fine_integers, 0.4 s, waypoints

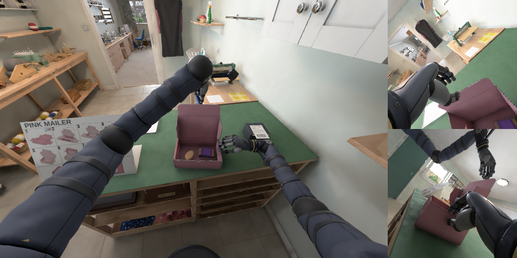R 553 -176 71, 9 81 -58, 8 58 81, 13, tips 15 34 124, 21 61 125, 4 62 125, -13 61 122, -28 63 109. L 657 -68 325, 25 -1 -97, -97 8 -25, 32, tips 15 -25 124, 21 -70 125, 4 -72 125, -12 -71 122, -27 -73 109. Base. Head -3 42. Camera 132 -5 605, 74 -4 -67, -5 -100 0
55286,-17600,7083,1758,27547,14168,1265,1487,3378,12434,2144,6114,12545,385,6173,12522,-1263,6104,12164,-2762,6308,10934,65745,-6755,32466,-20064,21700,-2677,3164,1538,-2474,12380,2121,-7044,12508,393,-7232,12537,-1205,-7099,12153,-2727,-7292,10918,0,0,0,-529,7314

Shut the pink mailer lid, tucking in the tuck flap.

55197,-17333,6037,1792,27650,14075,1084,1489,3336,12422,2151,5929,12516,384,6035,12532,-1263,6089,12162,-2766,6312,10936,66283,-8391,31739,-20060,21701,-2833,3127,1543,-2282,12399,2121,-7018,12557,394,-7075,12495,-1207,-7053,12155,-2720,-7253,10918,1,0,0,-532,7313
